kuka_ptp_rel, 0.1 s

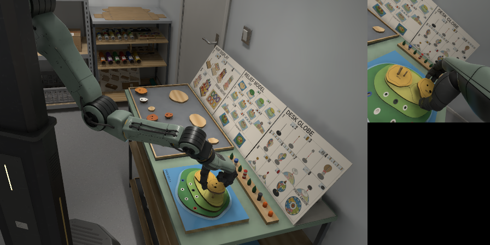R joints 103 30 69 27 -74 -49, 39 -656 109, 0 0 -100, 56 -83 0, 60, tips 19 16 149, 31 94 150, 8 95 149, -13 51 67. Torso joints 740. Base. Camera -837 -657 904, 83 13 -54, 21 -97 8

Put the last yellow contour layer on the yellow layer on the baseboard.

PTP_REL {A1 -0.11, A2 -0.20, A3 0.15, A4 -0.05, A5 0.10, A6 0.07}
GRIP(45.1)
